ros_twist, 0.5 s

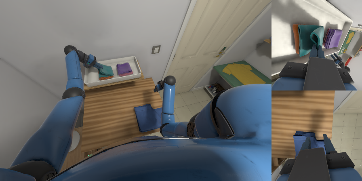R 491 -327 1063, 34 6 -94, 18 -98 0, 45. L 738 120 1216, 9 -58 -81, 0 -81 59, 6. Base. Camera 98 -18 1749, 53 -14 -84, -26 -97 0

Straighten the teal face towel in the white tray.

right_twist: {linear: {x: 0.000, y: 0.000, z: 0.000}, angular: {x: 0.00, y: 0.00, z: 0.00}}
right_gripper: {position: 0.045}
left_twist: {linear: {x: 0.000, y: 0.028, z: -0.043}, angular: {x: -0.27, y: 0.05, z: -0.03}}
left_gripper: {position: 0.006}
cmd_vel: {linear: {x: 0.000, y: 0.000}, angular: {z: 0.000}}
